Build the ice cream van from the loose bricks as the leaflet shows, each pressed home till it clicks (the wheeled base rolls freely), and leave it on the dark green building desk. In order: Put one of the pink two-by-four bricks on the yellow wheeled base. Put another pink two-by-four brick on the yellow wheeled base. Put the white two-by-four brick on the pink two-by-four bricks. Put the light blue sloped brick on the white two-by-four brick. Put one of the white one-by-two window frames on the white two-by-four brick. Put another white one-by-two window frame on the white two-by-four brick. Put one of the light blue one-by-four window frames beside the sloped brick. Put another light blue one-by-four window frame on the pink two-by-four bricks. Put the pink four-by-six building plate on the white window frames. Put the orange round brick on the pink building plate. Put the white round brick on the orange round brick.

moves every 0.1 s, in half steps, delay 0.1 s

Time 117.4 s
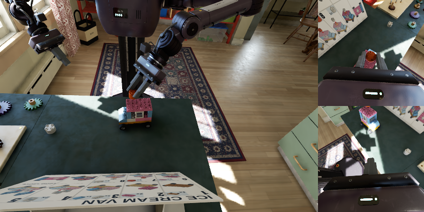C546 R417602396564571469456500410000e344560487 L488604360447571455436501576031e587536427

L520530501
L506524500500498500500
L500514500
hold
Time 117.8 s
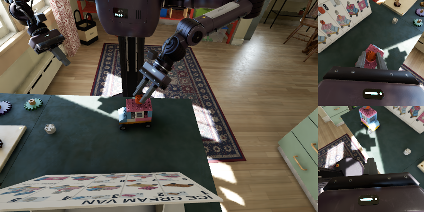C546 R417603396564571469456500410000e344559487 L491609360448572453433500575031e589539430

hold
hold
L502502502
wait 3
L500506502
L498512500500502500500
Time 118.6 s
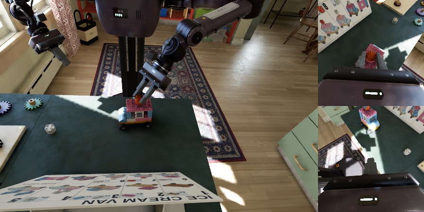C546 R417603396564571469456500410000e344559487 L491609360448572453433500575031e589539430

hold
L500506500
L502504502
L502504502
